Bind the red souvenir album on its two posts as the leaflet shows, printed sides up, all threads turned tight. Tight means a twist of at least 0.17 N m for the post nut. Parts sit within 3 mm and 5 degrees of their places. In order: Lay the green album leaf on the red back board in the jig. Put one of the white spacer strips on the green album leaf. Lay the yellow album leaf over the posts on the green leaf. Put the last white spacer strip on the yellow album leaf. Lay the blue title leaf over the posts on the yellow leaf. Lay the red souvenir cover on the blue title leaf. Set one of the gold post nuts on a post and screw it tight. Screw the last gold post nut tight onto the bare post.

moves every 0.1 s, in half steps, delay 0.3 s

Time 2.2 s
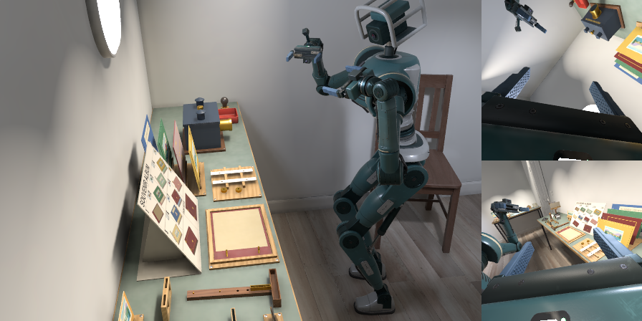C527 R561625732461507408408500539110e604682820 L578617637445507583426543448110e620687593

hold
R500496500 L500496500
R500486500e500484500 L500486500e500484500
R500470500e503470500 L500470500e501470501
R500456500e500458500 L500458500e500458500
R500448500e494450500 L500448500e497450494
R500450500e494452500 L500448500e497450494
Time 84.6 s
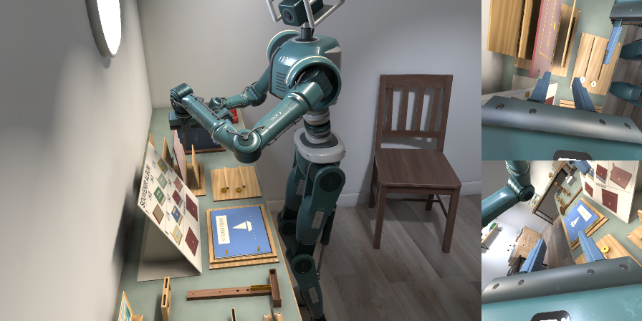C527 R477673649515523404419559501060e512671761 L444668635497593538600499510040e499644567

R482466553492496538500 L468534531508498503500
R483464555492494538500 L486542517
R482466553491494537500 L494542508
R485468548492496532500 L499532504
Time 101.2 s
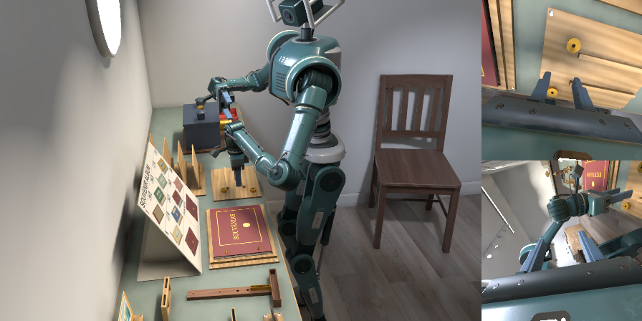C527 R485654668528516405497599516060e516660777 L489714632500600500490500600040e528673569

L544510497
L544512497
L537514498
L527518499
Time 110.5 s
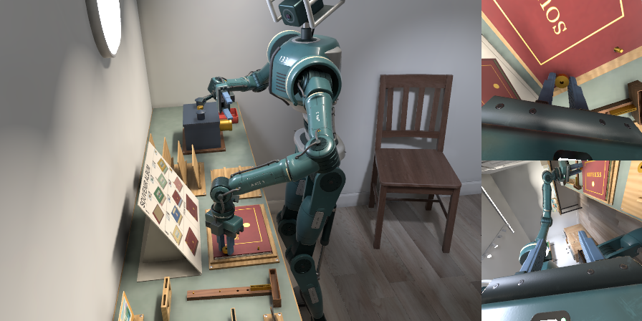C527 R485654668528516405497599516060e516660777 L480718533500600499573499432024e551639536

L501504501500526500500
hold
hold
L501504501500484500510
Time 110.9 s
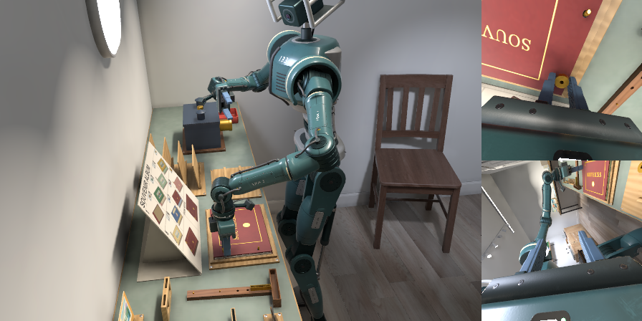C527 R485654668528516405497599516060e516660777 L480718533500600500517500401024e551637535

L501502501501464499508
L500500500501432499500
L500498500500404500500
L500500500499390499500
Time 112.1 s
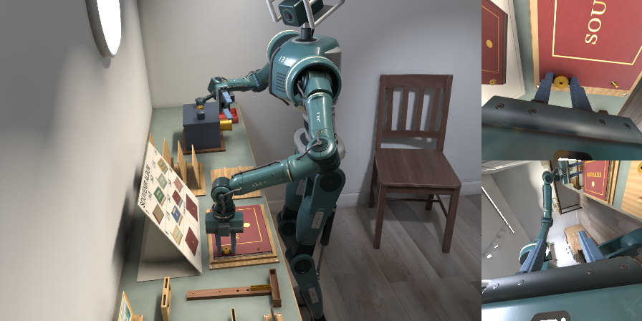C527 R485654668528516405497599516060e516660777 L480718533500600500600500508032e552640536

L500500500500386500500
L500502500501386499500
L500502500501386499500
L500500500500386500500
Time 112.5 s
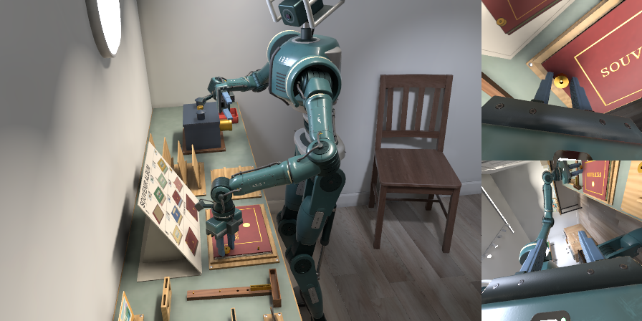C527 R485654668528516405497599516060e516660777 L480718533500600500561500579032e552642537

L500500500500388500500e503506503
L500500500500388500500
L499500499501386499500
L500500500501386499500
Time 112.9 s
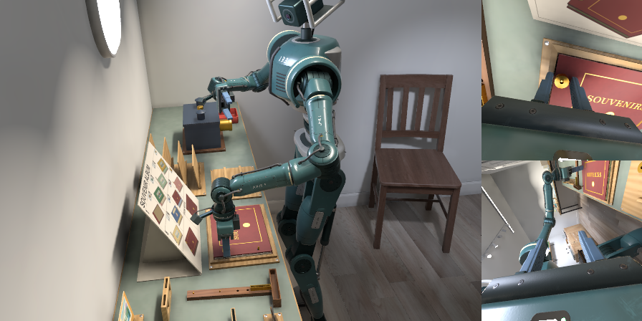C527 R485654668528516405497599516060e516660777 L480718533500600500481500598032e553645538

L500500500499386499500
L500500500499388499500
L500500500500388500500
L500500500500386500500
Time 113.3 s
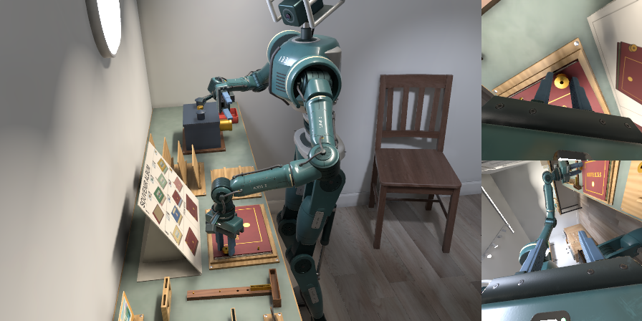C527 R485654668528516405497599516060e517660777 L480718533500600501415500552032e554647539

L500500500500386500500
L499500499500388500500
L500500500500388500500e501520513
L500500500500386500500
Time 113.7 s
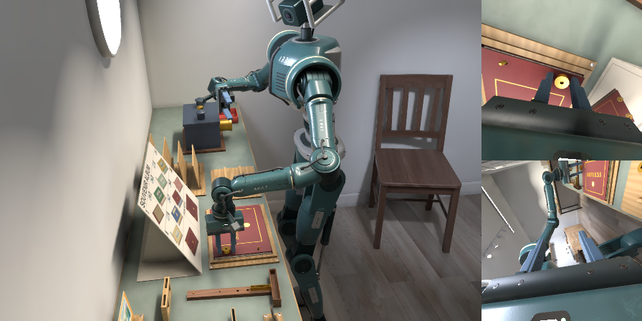C527 R485654668528516405497599516060e517660777 L480718534500600500404500472032e554652541

L500500500500394500500
L500500500500434500500
L500500500500476500500
hold
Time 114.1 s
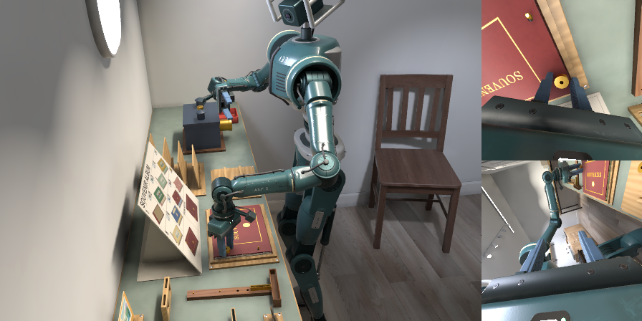C527 R485654668528516405497599516060e517659777 L480718533500600500457500410032e554656544

hold
L500500500500516500468
L500500500500536500500
L499500499500568500500
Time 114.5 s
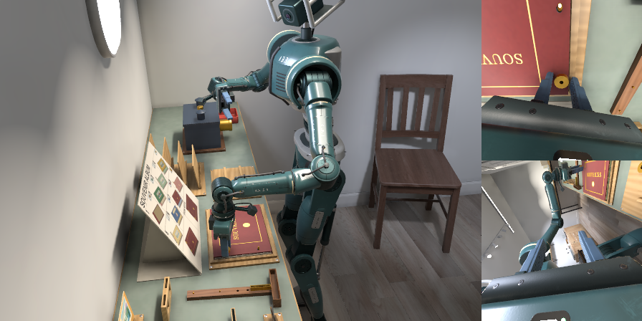C527 R485654668528516405497599516060e517660777 L480718534500600500485500401032e554659546

L499500499500596500500
L500500500500610500500
L500500500500614500500
L500500500500614500500
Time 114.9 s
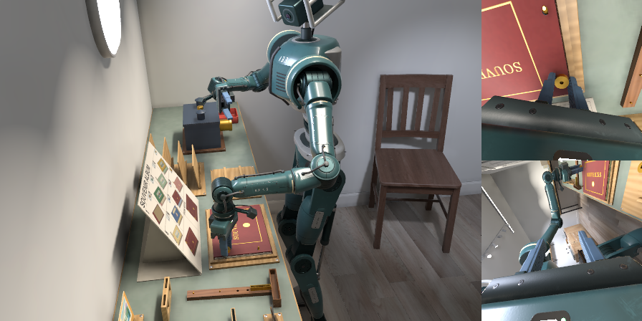C527 R485654668528516405497599516060e517660777 L480718534500600500459500409024e554657545

L500500500501614501500
L500500500501612501500
L500500500499612501500
L501500501499614501500
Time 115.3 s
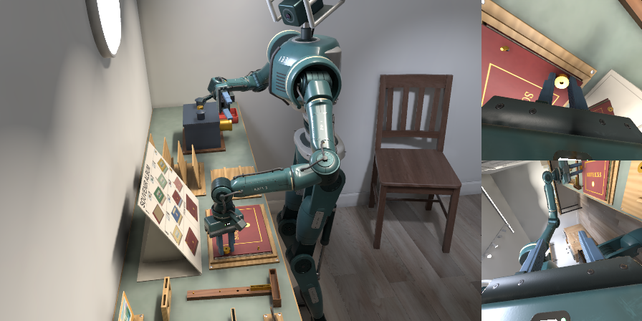C527 R485654668528516405497599516060e517660777 L480718533500600500405500468024e554652542

L501500501500614500500
L501500501500612500500
L501500501501612501500
L501500501500614500500
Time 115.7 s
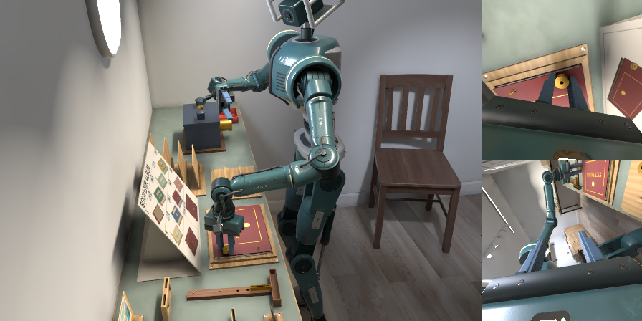C527 R485654668528516405497599516060e517660777 L480718533500600500413500549024e554648539

L500500500500614500500
L500500500500614500500
L500500500500614500500
L500500500501614501500
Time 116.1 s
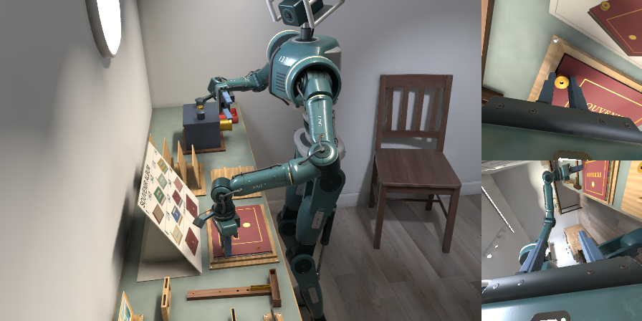C527 R485654668528516405497599516060e517660777 L480718533500600500478500597024e553644538

L500500500501612501500
L500500500499612501500
L500498500499614501500
L500498500500614500500
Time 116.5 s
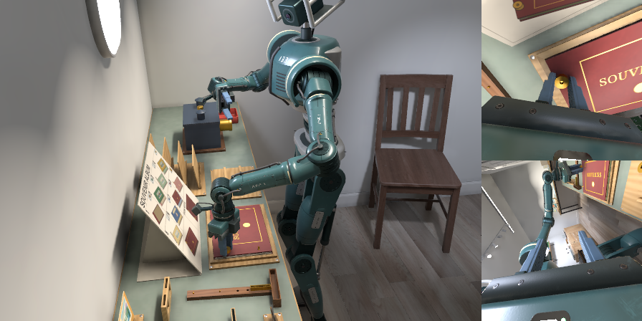C527 R485654668528516405497599516060e517660777 L480719533500600500558500582024e552642537

L500498500501612501500
L500498500501612501500
L499498499500614503500
L499498499500614503500
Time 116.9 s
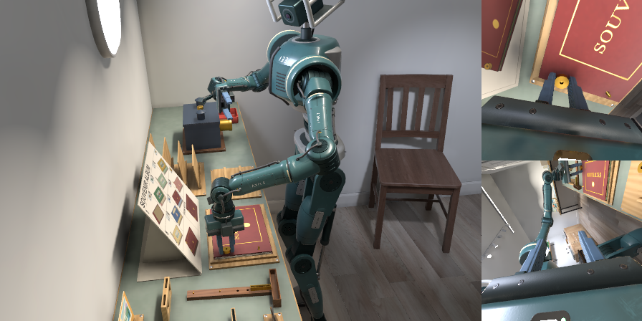C527 R485654668528516405497599516060e517660777 L480719534501600500599499512024e552640536

L499498499500614503500
L497498500500612503500
L499498501500606503500
L500498500500568500500
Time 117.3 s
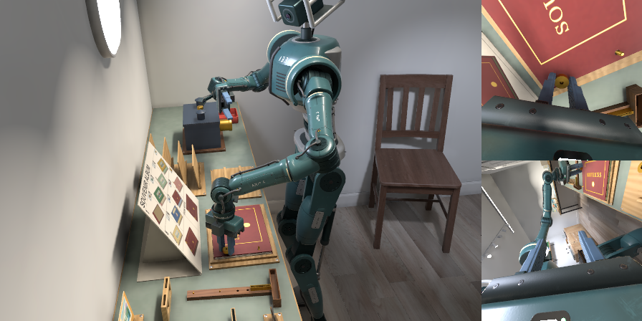C527 R485654668528516405497599516060e517660777 L480719533501600500576500435024e551639536

L500498500500526500500
hold
hold
L500498500500484500510
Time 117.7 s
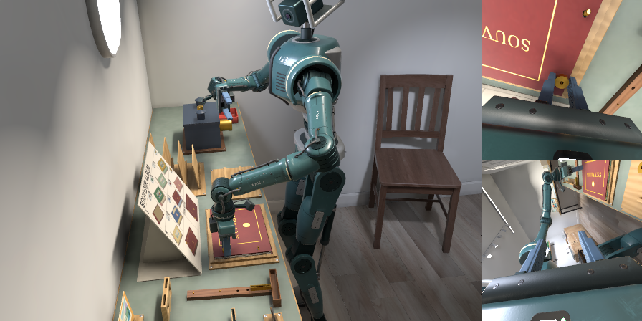C527 R485654668528516405497599516060e517660777 L480719533500600500516500401024e551638535

L500498500500462500508
L500498500500430500500
L501502501500404500500
L501502501501390499500
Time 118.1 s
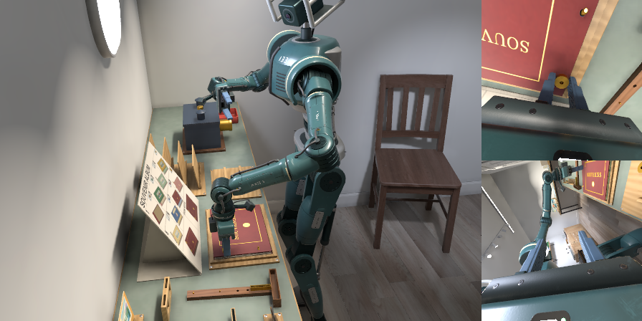C527 R485654668528516405497599516060e517660777 L480719533500600500518500402024e551638535

L500500500501388499500
L500500500500388497500
L500500500499386499500
L501502501500386500500
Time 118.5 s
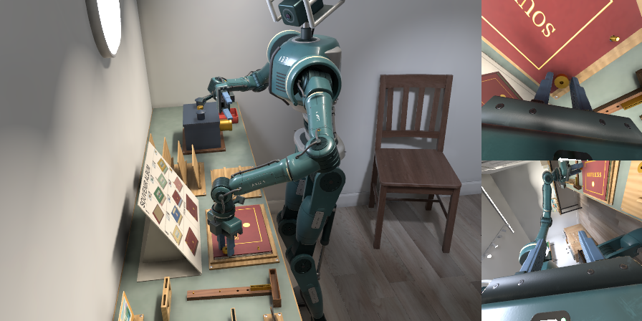C527 R485654668528516405497599516060e517660777 L480718533500600500573500432032e551638536

L500500500500386500500
L500500500501388499500
L500500500501388499500
L500500500500386500500e500504500
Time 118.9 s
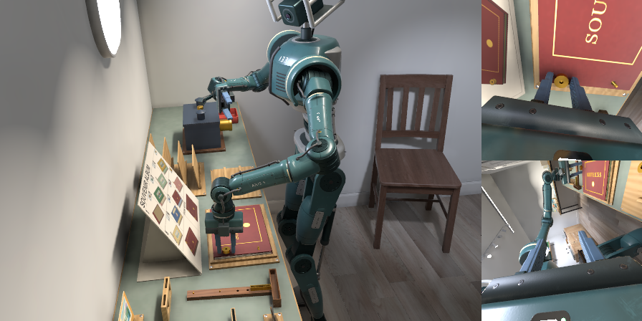C527 R485654668528516405497599516060e517660777 L480718533500600500600500509032e552640536

L500500500499386499500
L500500500500388497500
L500500500501388499500
L500500500500386500500
